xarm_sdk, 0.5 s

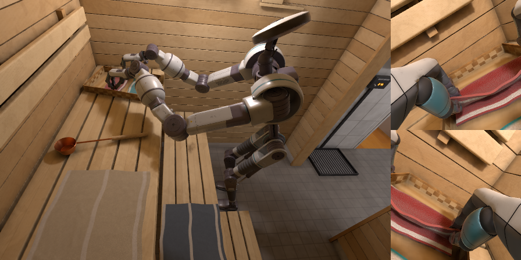R 971 -264 496, 38 3 -93, 93 0 38, 0, tips 20 44 154, 30 64 155, 6 62 155. L 968 -59 497, 36 -4 -93, -93 0 -36, 0, tips 20 -47 154, 30 -66 156, 6 -65 154. Base. Camera 398 991 1230, 1 -72 -69, -99 -11 11
right.set_servo_cartesian([970.8, -263.8, 495.8, 157.7, -1.7, 90.8])
right.set_gripper_position(0)
right.move_thumb(19.9, 44.5, 153.6)
right.move_index(29.7, 63.6, 155.2)
right.move_middle(6.0, 61.9, 154.6)
left.set_servo_cartesian([967.7, -59.1, 497.1, -158.7, -2.4, -90.9])
left.set_gripper_position(0)
left.move_thumb(20.2, -47.5, 153.9)
left.move_index(29.8, -65.7, 155.8)
left.move_middle(5.6, -64.8, 153.9)
base.move(0.0, 0.0, 0.0)

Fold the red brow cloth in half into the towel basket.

right.set_servo_cartesian([971.8, -263.9, 477.8, 157.8, -1.7, 90.8])
right.move_thumb(22.2, 56.7, 150.2)
right.move_index(29.1, 53.4, 151.5)
right.move_middle(6.5, 58.0, 153.0)
left.set_servo_cartesian([968.1, -58.9, 479.4, -158.7, -2.4, -90.9])
left.move_thumb(22.1, -60.4, 150.0)
left.move_index(29.1, -54.0, 151.6)
left.move_middle(5.9, -62.8, 153.2)
base.move(-0.1, 0.0, 0.0)
